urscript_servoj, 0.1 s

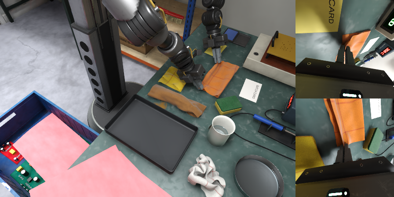R joints 48 -1 -124 60 -8 -42 43, 481 16 23, 53 20 -82, 84 0 54, 2. L joints 41 35 -110 75 8 -20 11, 480 225 25, 51 -32 -80, 84 -1 54, 5. Torso joints 945. Base. Camera 637 -634 741, -35 51 -79, 83 56 0
servoj([0.8409, -0.0098, -2.1719, 1.0520, -0.1429, -0.7316, 0.7429]) # right
rq_move(251) # right
servoj([0.7146, 0.6115, -1.9146, 1.3004, 0.1459, -0.3547, 0.1887]) # left
rq_move(243) # left
set_torso([0.945])
set_base([0.000, 0.000, 0.0000])

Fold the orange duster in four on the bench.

servoj([0.8460, -0.0061, -2.1677, 1.0549, -0.1462, -0.7302, 0.7414]) # right
rq_move(225) # right
servoj([0.7222, 0.6128, -1.9125, 1.3035, 0.1339, -0.3591, 0.1909]) # left
rq_move(224) # left
